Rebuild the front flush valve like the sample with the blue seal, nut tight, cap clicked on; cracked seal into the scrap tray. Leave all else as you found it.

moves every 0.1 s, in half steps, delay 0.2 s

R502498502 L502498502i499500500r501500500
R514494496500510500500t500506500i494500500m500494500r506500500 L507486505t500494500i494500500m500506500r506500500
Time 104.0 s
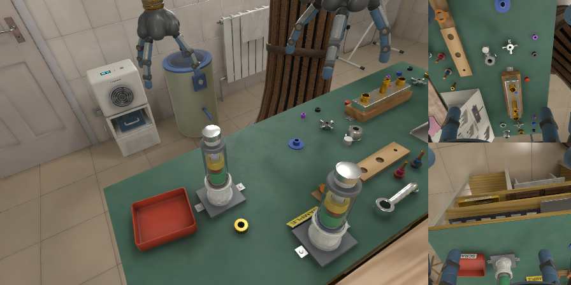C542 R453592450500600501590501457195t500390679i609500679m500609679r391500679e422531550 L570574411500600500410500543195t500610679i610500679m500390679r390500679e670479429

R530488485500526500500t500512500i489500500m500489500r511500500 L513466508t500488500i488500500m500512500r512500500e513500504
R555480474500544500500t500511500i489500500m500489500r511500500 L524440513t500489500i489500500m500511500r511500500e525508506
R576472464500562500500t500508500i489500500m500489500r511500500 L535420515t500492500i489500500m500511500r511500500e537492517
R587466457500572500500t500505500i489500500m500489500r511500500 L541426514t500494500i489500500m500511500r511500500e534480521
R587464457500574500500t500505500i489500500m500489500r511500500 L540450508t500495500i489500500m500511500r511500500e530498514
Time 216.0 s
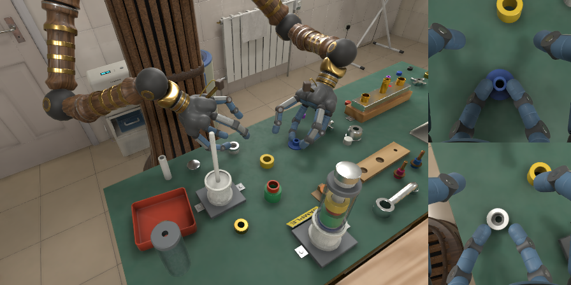C542 R500632405566575509458547422082t500430679i570500679m500532679r468500679e360610434 L552640406451574454413453516076t500570679i570500679m501474680r473500680e569601541

Lm497503500r503498500
Rt500503499i497500500m500513499r487500500 L498496502
Rt500508499i492500500 L498488502
Rt500512500i488500500 L496478501e514488496
Rt500512500i488500500 L491460495
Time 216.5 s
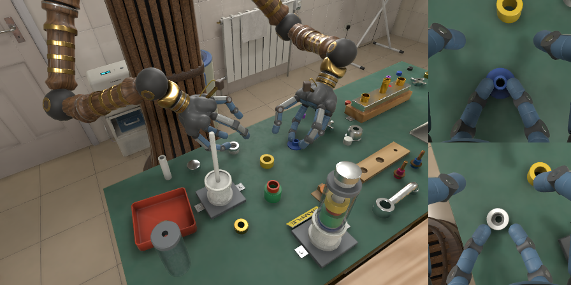C542 R500632405566575509458547422084t500431679i569500679m500535679r465500679e360610434 L552640406451574454413453516075t500570679i570500679m500475681r474501681e569601541

Rt500512500i488500500 L484444490500502500500
Rt500512500i488500500 L468434478500506500500
Rt500501500i498500500m500498500r502500500 L457426468500508500500
Rt500503499i494500498m500493498r507500498 L450428463500508500500e534470444
Rt500504500i496500500m500501500r499500500 L446430462500506500500e532468443
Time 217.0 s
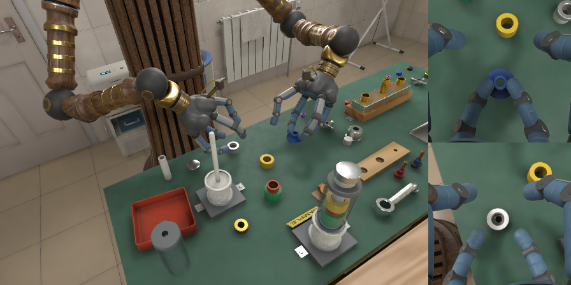C542 R500632405566575509458547422075t500450679i552500679m500545679r455500679e360610434 L549629404451574455413453518075t500570679i570500679m500475681r474501681e573597537

Rt500504499i496500499m500498499r502500499 L445432460498506502500e527470437
Rt500506498i491500498m500494498r506500498 L443434458498508500500
Rt500499501i501500501m500502501r498500501 L441438456498508500500
Rt500502500i497500500m500499500r501500500 L441438454498506500500
Rt500499502i502500502m500506502r494500502 L441440454498506500500e513464425
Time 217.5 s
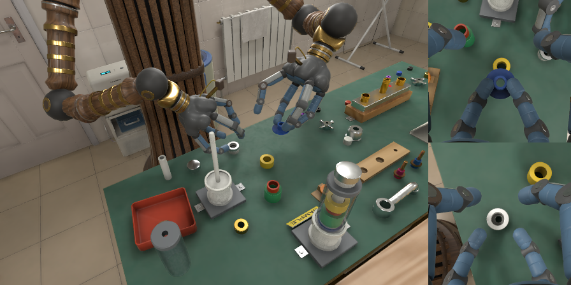C542 R500632405566575509458547422066t500455678i545500677m500540677r460500677e360610434 L535610393448575459415453523075t500570679i570500679m500475681r474501681e582589520

Rt500500501i501500501 L439440455498506502500e511462424
L439442455498506502500e507462422
L439444455498506500500
L437444455498506500500
L436446453498508500500
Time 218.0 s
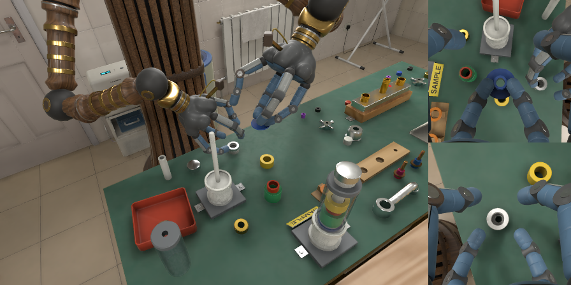C542 R500632405566575509458547422070t500455679i545500679m500545679r455500679e360610434 L518594380445574463417452529075t500570679i570500679m500475681r474501681e585578500

L436448451498508500500
L434454449500506500500e484456419
L432460450500506500500e478458422
L434468451498506500500e471468427
L450492465498504500500e475488453
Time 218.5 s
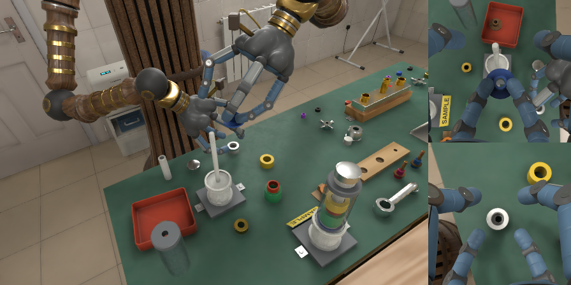C542 R500632405566575509458547422070t500455679i545500679m500545679r455500679e360610434 L501580367442575467419453534075t500570679i570500679m500475681r474501681e582567478

L469514480498502500500e480504477
L487514494e489508492
hold
hold
hold
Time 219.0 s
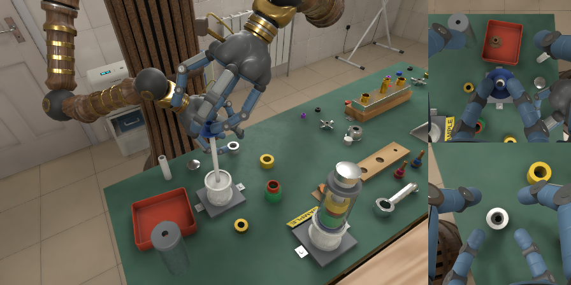C542 R500632405566574509458547422070t500455679i545500679m500545679r455500679e360610434 L489579358441575469420453537075t500570679i570500679m500475681r474501681e576563466

L500502502498500502500
L502504502497500507500
L502504502497500507500
L500502502
hold
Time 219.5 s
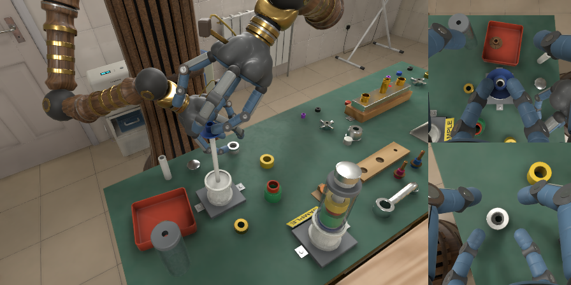C542 R500632405566574509458547422070t500455679i545500679m500545679r455500679e360610434 L490579358440573468421451538075t500570679i570500679m500475681r474501681e576565468

L498500502
hold
hold
L499506504498500500500
L497512505
L496514503498500500500
